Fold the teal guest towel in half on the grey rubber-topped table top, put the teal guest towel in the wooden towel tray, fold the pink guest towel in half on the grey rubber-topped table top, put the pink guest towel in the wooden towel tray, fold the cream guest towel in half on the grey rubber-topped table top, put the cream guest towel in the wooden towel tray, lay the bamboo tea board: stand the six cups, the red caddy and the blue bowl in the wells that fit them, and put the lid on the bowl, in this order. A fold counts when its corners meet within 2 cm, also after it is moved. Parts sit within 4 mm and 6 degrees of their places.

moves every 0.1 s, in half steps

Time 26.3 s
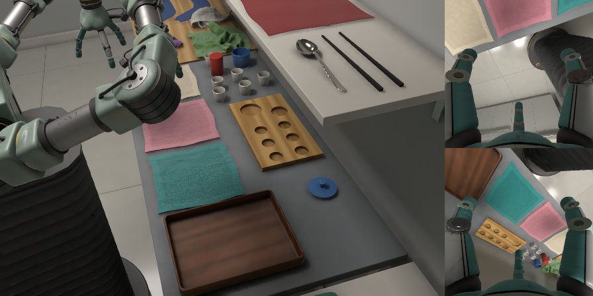C540 R452640475500600500453500588142t500418647i571541647m429541647e461599408 L399649546500600500547500412142t500582647i571459647m429459647e345611587

R497498497 L499498499
B501500494
B505499479
R500498497 B510498460
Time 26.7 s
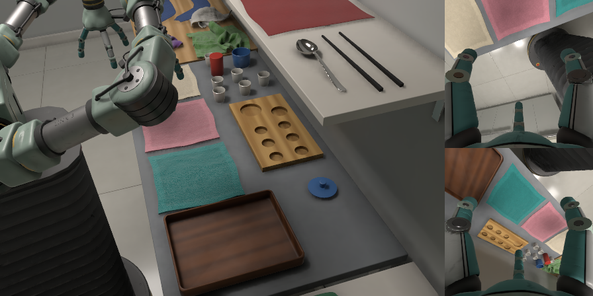C540 R453639472500600500456500590142t500418647i571541647m429541647e461599406 L403649545501600500544499410142t500582647i571459647m429459647e349611587

B513497446
L506498495 B514497441
B513497445
B511498459
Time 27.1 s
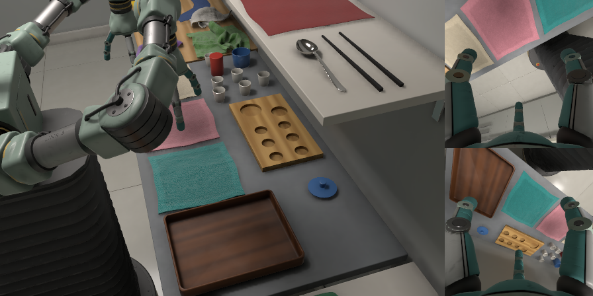C540 R463640455500600500471500596142t500418647i571541647m429541647e458599389 L424650535500600500529500404142t500582647i571459647m429459647e376611585

B505499478
hold
hold
hold
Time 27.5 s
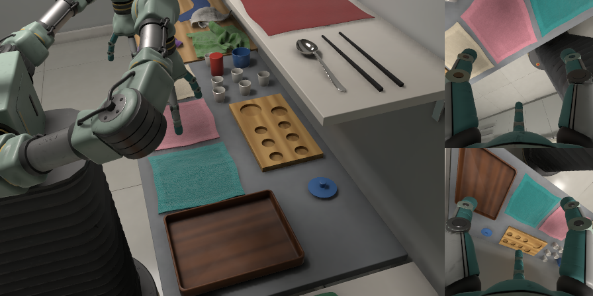C540 R462639453500600500473500596142t500418647i571541647m429541647e457599385 L425649533500600500527500404142t500582647i571459647m429459647e382611584

hold
hold
hold
hold
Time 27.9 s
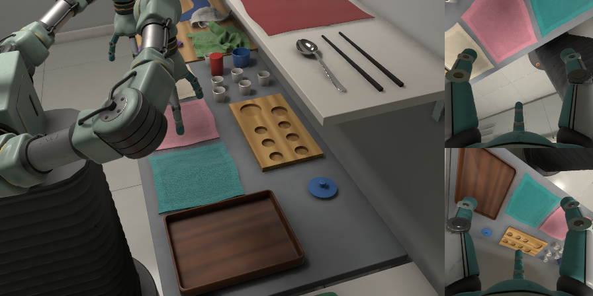C540 R463640453500600500473500596142t500418647i571541647m429541647e457599385 L426650533500600500527500404142t500582647i571459647m429459647e382611584

hold
hold
hold
hold
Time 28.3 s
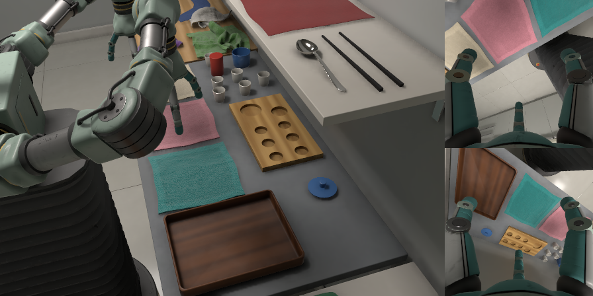C540 R463640453500600500473500596142t500418647i571541647m429541647e457599385 L425649533500600500527500404142t500582647i571459647m429459647e382611584

R500500497500498500500t500502500i498499500m502499500 L502500496500498500500t500497500i498501500m502501500
R501504499500496500500t500511500i491495500m509495500 L503502495500496500500t500489500i490506500m510506500
R503508500500492500500t500512500i490494500m510494500 L507506493500492500500t500488500i490506500m510506500
R504512502500488500500t500511500i491495500m509495500 L512508492500488500500t500490500i490506500m510506500
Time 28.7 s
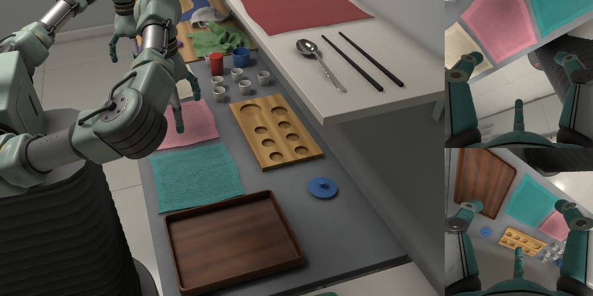C540 R463640453500600500471500596127t500429647i562536647m438536647e457599385 L426650533500600500529500404126t500571647i562464647m438464647e383612584

R507516502500484500500t500507499i491495499m509495499 L518512490500484500500t500493500i491505500m509505500
R508522503500480500500t500506500i491495500m509495500 L521516487500480500500t500494500i490506500m510506500
R512528505500474500500t500505500i491495500m509495500 L526522485500474500500t500495500i490506500m510505500
R515534505500470500500t500506500i490494500m510494500 L532526482501470499500t500494500i490505500m510505500
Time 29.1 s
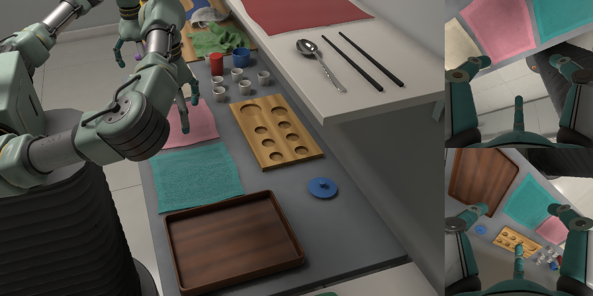C540 R465644454500600500460500592107t500436647i552530647m448530647e458601386 L430653531500600500540500408105t500564647i551471647m449470647e386613583

R519538507500466500500t500507500i490494500m510494500 L538530480501466499500t500493500i490506500m510506500
R521542508501462499500t500508500i490494500m510494500 L542534479500462500500t500492500i490506500m510506500
R521544508501460499500t500508500i490494500m510494500 L544536477500460500500t500492500i490506500m510506500
R521546508501458499500t500508500i490494500m510494500 L545538479500458500500t500492500i490506500m510506500
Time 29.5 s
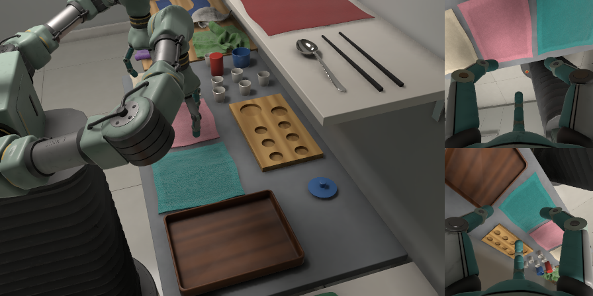C540 R469651455500600500443500582083t500445647i540523647m460523647e459604387 L437659528500600500557500418081t500555647i540477647m460477647e392617580

R524546509500458500500t500508500i490494500m510494500 L544538477500458500500t500491500i490506500m510506500
R524546509500458500500t500508500i489494500m511494500 L545538476500458500500t500492500i489506500m511506500
R524548509500458500500t500511500i489494500m511494500 L545536476501458499500t500489500i489506500m511506500
R522548510500458500500t500512500i494497500m506497500 L547538477501458499500t500488500i495503500m505503500
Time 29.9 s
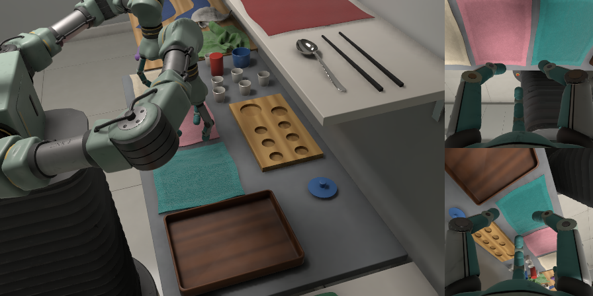C540 R473659457500600500426500567057t500456647i528516647m472516647e461608388 L444665525500600500575500433056t500543647i528484647m472484647e399621577

R522546510501458499500t500512500i495497500m505497500 L547538477501458499500t500488500i495503500m505503500
R522546510500458500500t500512500i497498500m503498500 L545538479499458499500t500487500
R522546510500458500500t500503499i494496498m506496498 L545538479499460499500t500496499i492504498m508505498
R522546510500458500500t500513496i481489492m519489492 L545536479500460500500t500487495i481511491m519511491
